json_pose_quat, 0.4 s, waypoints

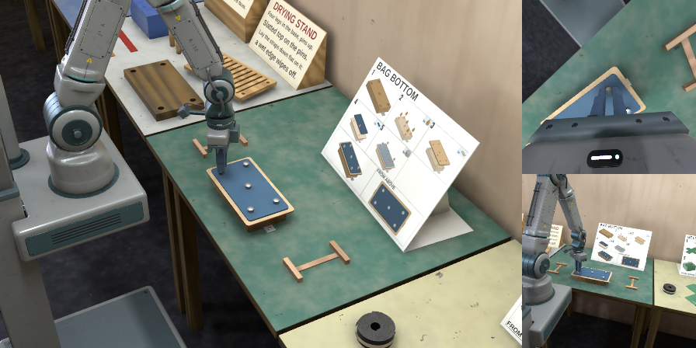R 381 -86 74, -1 0 -100, 56 83 0, 12. Base. Camera -189 -1349 1090, 38 70 -60, 88 -48 0
{"arm": {"position": [0.381, -0.086, 0.074], "rotation": [0.003, -0.295, -0.955, 0.000], "gripper": 0.012}, "base": [0.000, 0.000, 0.000]}

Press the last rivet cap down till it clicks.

{"arm": {"position": [0.393, -0.086, 0.159], "rotation": [0.003, -0.297, -0.955, 0.001], "gripper": 0.060}, "base": [0.000, 0.000, 0.001]}
